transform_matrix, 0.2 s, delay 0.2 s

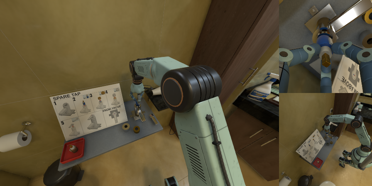R 544 65 170, 0 0 -100, -48 88 0, 19, tips 0 -17 146, 16 10 147, -13 9 145. Camera 62 187 632, 75 -21 -62, -27 -96 0
matrix: -0.879 -0.477 -0.005 0.544 -0.477 0.879 0.001 0.065 0.004 0.003 -1.000 0.170; gripper: 0.019; thumb: 0.000 -0.017 0.146; index: 0.016 0.010 0.147; middle: -0.013 0.009 0.145

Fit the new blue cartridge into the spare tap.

matrix: -0.880 -0.476 -0.005 0.544 -0.476 0.880 0.001 0.065 0.004 0.003 -1.000 0.146; gripper: 0.004; thumb: 0.000 -0.009 0.142; index: 0.005 0.003 0.141; middle: -0.005 0.002 0.140
